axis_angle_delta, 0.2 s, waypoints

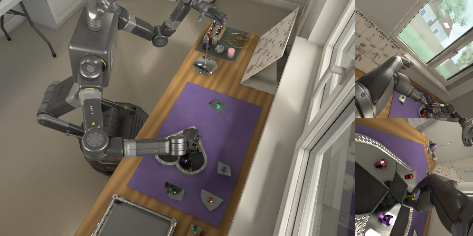R 525 -393 37, 47 2 -88, -1 100 2, 4, tips 15 31 124, 16 57 126, 7 44 65, -10 42 58, -22 41 53. L 581 121 331, 0 -100 -5, -100 0 -5, 96, tips 15 12 123, 21 -106 124, 4 -106 125, -13 -107 122, -28 -104 102. Base. Camera 468 -1047 1193, -2 57 -82, 100 5 1

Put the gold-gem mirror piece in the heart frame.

right position: 0.0 0.0 -0.2; rotation: 0.13 0.91 0.40 0.1; gripper: 0.5; thumb: 0.0 -0.1 0.0; index: 0.0 0.1 0.0; middle: 0.0 0.0 -0.1; ring: 0.0 0.0 0.0; little: 0.0 0.0 0.0
left position: 0.0 0.0 0.0
base: 0.0 0.0 0.0
